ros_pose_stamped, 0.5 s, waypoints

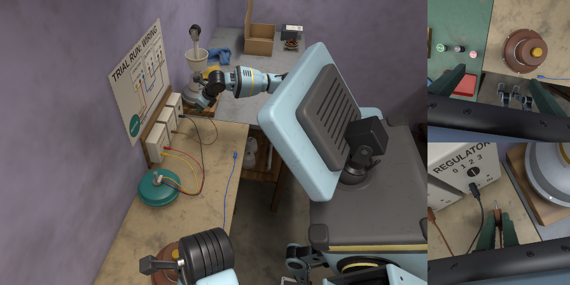R 645 -497 110, 46 -12 -88, -24 -97 0, 13. L 453 295 298, 25 0 -97, -1 -100 -1, 110. Base. Camera 346 452 922, 16 -67 -72, -98 -22 -2
right_pose: {position: {x: 0.6451, y: -0.4974, z: 0.1098}, orientation: {x: 0.963, y: -0.119, z: 0.241, w: 0.032}}
right_gripper: {position: 0.0128}
left_pose: {position: {x: 0.4535, y: 0.2953, z: 0.2981}, orientation: {x: -0.992, y: 0.006, z: -0.126, w: 0.002}}
left_gripper: {position: 0.1100}
base: {forward: 0.0000, left: 0.0000, turn_left: 0.000}

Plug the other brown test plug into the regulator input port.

right_pose: {position: {x: 0.6875, y: -0.5135, z: 0.0840}, orientation: {x: 0.968, y: -0.005, z: 0.250, w: 0.004}}
right_gripper: {position: 0.0000}
left_pose: {position: {x: 0.4537, y: 0.2951, z: 0.2981}, orientation: {x: -0.992, y: 0.006, z: -0.126, w: 0.002}}
base: {forward: 0.0001, left: 0.0000, turn_left: 0.000}
